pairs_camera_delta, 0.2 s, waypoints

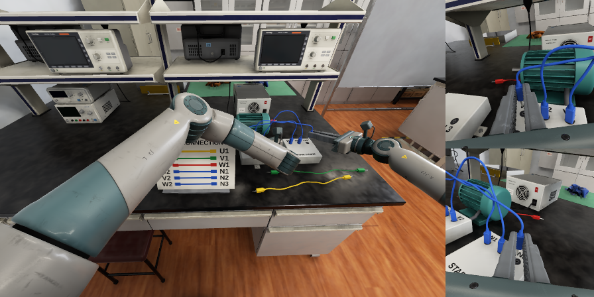R 416 -67 764, -54 -29 79, 83 -35 43, 12. L 113 -60 755, -36 -40 84, 93 -24 28, 12. Base. Camera 546, 0 -76 -65

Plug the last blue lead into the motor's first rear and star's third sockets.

R: position x=+2 y=+10 z=+9 grip=-12 | L: position x=+0 y=+11 z=+9 rotation rx=+0.0 ry=+0.0 rz=+0.0 grip=-12 | base forward=+0 left=+0 turn_left=+0.0
